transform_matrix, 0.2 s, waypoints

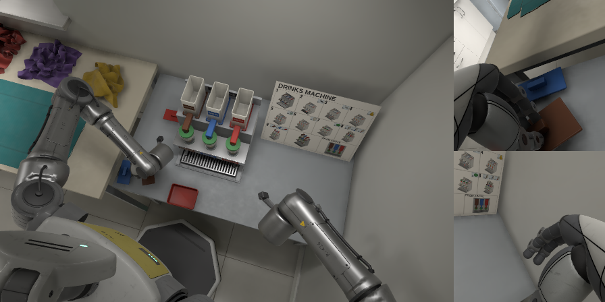R 475 -330 342, 0 0 -100, 82 -57 0, 66, tips 12 9 134, 26 92 136, 7 92 135, -11 43 71. L 339 264 63, 1 0 -100, 67 -74 1, 9, tips 16 -37 134, 25 -62 136, 6 -62 135, -11 -43 66. Base. Camera 259 -214 1271, 27 18 -94, 55 -83 0
right matrix: 0.575 0.818 -0.001 0.475 0.818 -0.575 0.000 -0.330 -0.001 -0.001 -1.000 0.342; gripper: 0.066; thumb: 0.012 0.009 0.134; index: 0.026 0.092 0.136; middle: 0.007 0.092 0.135; ring: -0.011 0.043 0.071
left matrix: 0.740 0.673 0.005 0.339 0.673 -0.740 -0.002 0.264 0.003 0.005 -1.000 0.063; gripper: 0.009; thumb: 0.016 -0.037 0.134; index: 0.025 -0.062 0.136; middle: 0.006 -0.062 0.135; ring: -0.011 -0.043 0.066
base: 0.000 0.000 0.000

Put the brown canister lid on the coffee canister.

right index: 0.026 0.091 0.136
left matrix: 0.631 0.776 0.005 0.349 0.776 -0.631 -0.001 0.263 0.002 0.005 -1.000 0.104; gripper: 0.000; thumb: 0.017 -0.050 0.129; index: 0.024 -0.055 0.133; middle: 0.006 -0.054 0.132; ring: -0.011 -0.044 0.063
